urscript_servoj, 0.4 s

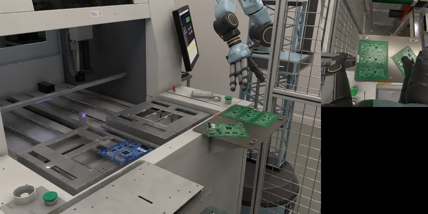R joints 38 31 51 122 17 34 -6, 591 184 1064, 0 54 -84, 100 0 0, 152, tips 0 -93 176, 30 121 160, 0 90 178, -30 122 160. Torso joints 554. Camera 1904 736 1472, -72 -59 -36, -63 78 0
servoj([0.6667, 0.5351, 0.8893, 2.1312, 0.2897, 0.5885, -0.1086])
rq_move(0)
set_thumb([0.000, -0.093, 0.176])
set_index([0.030, 0.121, 0.160])
set_middle([0.000, 0.090, 0.178])
set_ring([-0.030, 0.122, 0.160])
set_torso([0.554])

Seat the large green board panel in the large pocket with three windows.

servoj([0.6698, 0.5285, 0.8911, 2.1321, 0.2945, 0.5925, -0.1109])
set_thumb([0.000, -0.092, 0.176])
set_index([0.030, 0.126, 0.156])
set_ring([-0.030, 0.126, 0.156])
set_torso([0.512])
